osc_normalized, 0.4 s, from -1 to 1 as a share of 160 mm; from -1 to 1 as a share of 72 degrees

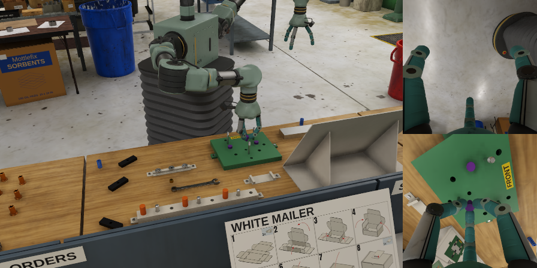R 445 -256 86, 0 0 -100, 16 99 0, 13, tips 0 -14 146, 12 7 146, -13 8 146. L 375 477 234, 0 0 -100, 0 -100 0, 142, tips 0 82 147, 71 -41 147, -71 -41 147. Base. Camera 916 -1309 788, -46 72 -52, 85 52 -3

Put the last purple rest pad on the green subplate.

[-0.003, -0.006, -0.138, 0.000, 0.000, 0.000, 0.99, 0.000, 0.000, 0.000, 0.000, 0.000, 0.000, 0.000, 0.000, 0.000, 0.000, -0.002, 0.001, 0.000, 0.000, 0.000, -1.00, 0.000, 0.000, 0.000, 0.000, 0.000, 0.000, 0.000, 0.000, 0.000, 0.000, 0.000, 0.000]
